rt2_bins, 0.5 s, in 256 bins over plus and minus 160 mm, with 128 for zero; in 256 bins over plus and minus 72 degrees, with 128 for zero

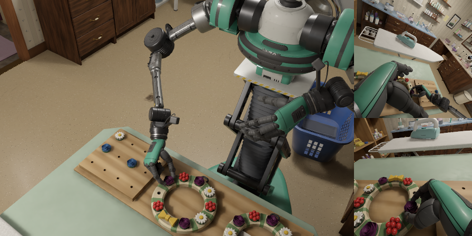R 542 -132 50, 13 67 -73, 98 -19 0, 16, tips 16 25 124, 15 67 126, 6 45 63, -11 43 56, -22 42 51. L 432 76 374, -2 -90 -44, -99 -3 12, 96, tips 15 12 123, 21 -106 124, 4 -106 125, -13 -107 122, -28 -104 102. Camera 1141 282 1021, -61 -39 -69, -54 84 1

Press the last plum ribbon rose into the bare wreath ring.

0 127 127 118 128 128 128 250 128 128 128 128 128 128 128 128 128 128 128 128 128 128 128 128 128 128 128 128 128 0 128 128 128 128 128 128 128 128 128 128 128 128 128 128 128
